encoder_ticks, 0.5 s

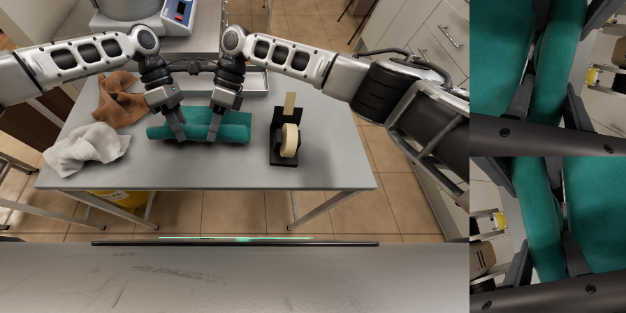R joints 67 5 -82 61 106 -89 -32, 391 57 839, -55 31 -78, 82 0 -57, 35. L joints 70 35 -88 78 113 -91 -44, 391 133 838, -55 -31 -78, -82 0 58, 35. Torso joints 399. Base. Head 0 62. Camera 104 0 1253, 47 0 -88, 0 -100 0
2811,2110,1118,2741,3253,1039,1686,35,2845,2449,1052,2935,3332,1016,1546,35,399,0,0,2048,2050,2754

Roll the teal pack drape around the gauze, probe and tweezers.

2792,2056,1140,2606,3319,943,1652,33,2825,2400,1054,2831,3399,919,1535,33,399,0,0,2048,2051,2753
